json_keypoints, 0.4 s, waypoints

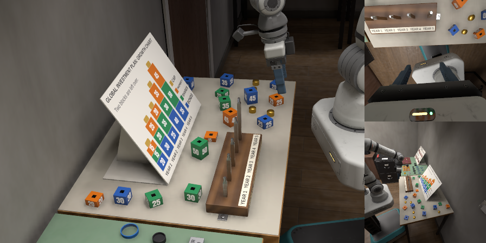R 301 53 240, -17 5 -98, -27 -96 -1, 75. Base. Camera 593 1162 861, -2 -84 -54, -99 8 -8
{"arm": {"points": [321.8, 46.5, 357.7, 314.2, 98.8, 239.9, 288.7, 7.3, 239.2]}, "base": [0.0, 0.0, 0.000]}

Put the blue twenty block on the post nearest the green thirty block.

{"arm": {"points": [302.4, -102.2, 310.5, 284.8, -57.0, 195.9, 256.0, -116.2, 195.9]}, "base": [0.2, 0.0, 0.000]}
